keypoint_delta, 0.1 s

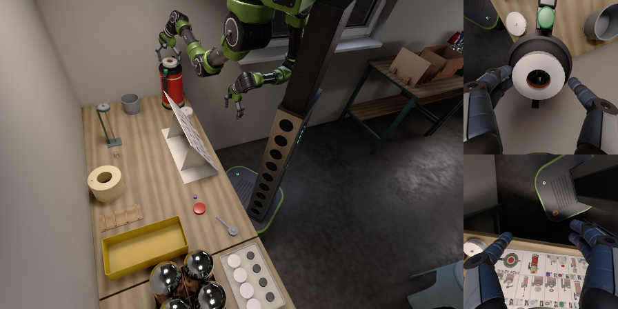R 100 872 1113, 0 100 0, 64 0 -77, 92, tips 0 -55 146, 12 54 147, -12 54 147. L -282 736 1353, 1 100 0, -100 1 10, 89, tips 0 54 145, 12 -52 147, -12 -52 147. Base. Camera 1041, 8 74 67, 99 -11 0

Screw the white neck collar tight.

R500500500497500503503500497t500500500i500500500m500500500 L501499500513499442481501559t500499501i500500500m500499500 B500500500
